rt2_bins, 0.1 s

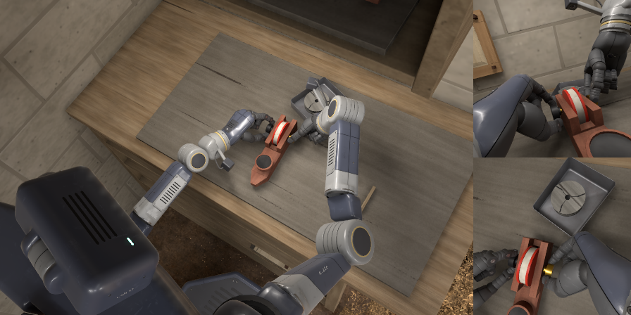R 581 23 61, -57 53 -62, 75 4 -66, 9, tips 14 30 124, 15 64 125, 7 45 63, -11 43 56, -22 42 50. L 569 100 60, 56 -45 -69, -80 -8 -60, 12, tips 15 -28 124, 16 -66 126, 7 -45 63, -10 -43 56, -22 -42 51. Base. Camera 96 -312 1165, 28 35 -89, 56 -82 -14

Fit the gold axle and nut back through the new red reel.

0 128 128 128 127 135 128 255 128 128 128 128 128 128 128 128 128 128 128 128 128 128 128 128 128 128 128 121 128 255 128 128 128 128 128 128 128 128 128 128 128 128 128 128 128 128 128 128
